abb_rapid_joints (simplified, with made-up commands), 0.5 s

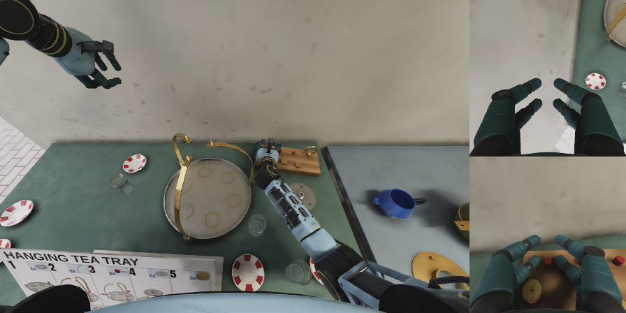R joints 13 4 -29 79 -50 -41 157, 635 -142 60, 93 -16 -34, -17 -99 0, 21, tips 19 -19 131, 19 19 131, -19 19 131, -19 -19 131. L joints 83 65 -55 103 70 -85 33, 580 329 407, 65 0 -76, -76 0 -65, 17, tips 19 17 131, 19 -17 131, -19 -17 131, -19 17 131. Torso joints 682. Base. Head 0 52. Camera 128 1 634, 61 0 -79, 0 -100 0
T_ROB_R: MoveAbsJ [13.0,4.1,-28.6,79.5,-50.5,-40.7,157.1], v10, fine, tool0;
T_ROB_R: g_MoveTo 21.3;
T_ROB_R: Set_thumb [18.5,-18.9,130.9];
T_ROB_R: Set_index [18.6,18.6,131.4];
T_ROB_R: Set_middle [-18.6,19.3,131.2];
T_ROB_R: Set_ring [-18.6,-19.4,131.2];
T_ROB_L: MoveAbsJ [83.4,64.6,-55.4,103.4,69.9,-85.4,33.4], v10, fine, tool0;
T_ROB_L: g_MoveTo 17.4;
T_ROB_L: Set_thumb [18.6,16.5,131.2];
T_ROB_L: Set_index [18.6,-17.1,131.3];
T_ROB_L: Set_middle [-18.6,-16.6,131.3];
T_ROB_L: Set_ring [-18.6,16.7,131.4];
Set_torso [681.5];
Set_base [0.0,0.0,0.0];
Set_head [0.0,52.1];

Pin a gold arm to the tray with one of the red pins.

T_ROB_R: MoveAbsJ [12.6,3.2,-27.5,79.2,-51.3,-40.0,156.6], v10, fine, tool0;
T_ROB_R: g_MoveTo 18.8;
T_ROB_R: Set_thumb [18.5,-14.9,130.9];
T_ROB_R: Set_index [18.6,14.6,131.4];
T_ROB_R: Set_middle [-18.6,14.8,131.2];
T_ROB_R: Set_ring [-18.6,-14.9,131.3];
T_ROB_L: Set_thumb [18.6,17.4,131.1];
T_ROB_L: Set_ring [-18.6,16.7,131.5];
Set_base [0.1,-0.1,0.0];
